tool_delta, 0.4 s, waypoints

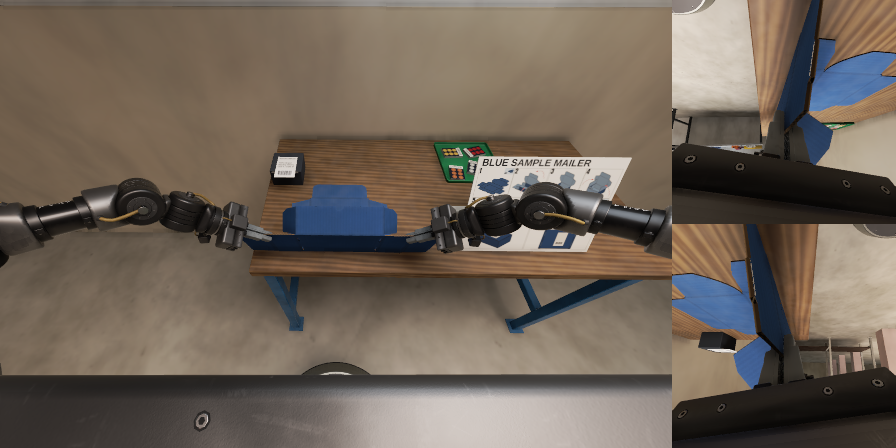R 206 571 366, -71 68 16, -1 21 -98, 3. L -191 571 372, 71 69 14, 2 -21 98, 3. Base. Head 0 54. Camera 712, 0 81 59, 100 0 0

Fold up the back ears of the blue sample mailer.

R513453513453500547497 L514544513547500452497 B500500500 E499500
